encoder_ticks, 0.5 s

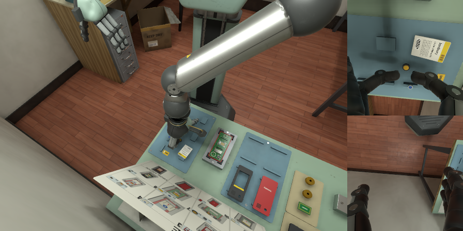R joints 144 56 -128 131 -79 26 68, 401 -291 286, 0 0 -100, 0 100 0, 126, tips 0 -75 145, 23 74 147, 0 74 147, -23 74 147. L joints 96 5 -126 81 -56 14 -23, 537 34 22, -5 0 -100, 98 -17 -5, 17, tips 0 18 129, 23 -98 133, 0 -16 131, -23 -102 129. Torso joints 714. Base. Camera 825 151 660, -49 -23 -84, -36 93 -5
3684,2687,588,3538,1152,2346,2819,126,0,-75,145,23,74,147,0,74,147,-23,74,147,3139,2107,614,2967,1407,2203,1788,17,0,18,129,23,-98,133,0,-16,131,-23,-102,129,714,0,0,2048

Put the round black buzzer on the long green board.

3684,2687,588,3538,1152,2346,2819,126,0,-75,145,23,74,147,0,74,147,-23,74,147,3125,2102,608,2959,1413,2188,1789,17,0,18,129,23,-102,129,0,-16,131,-23,-102,129,714,0,0,2048
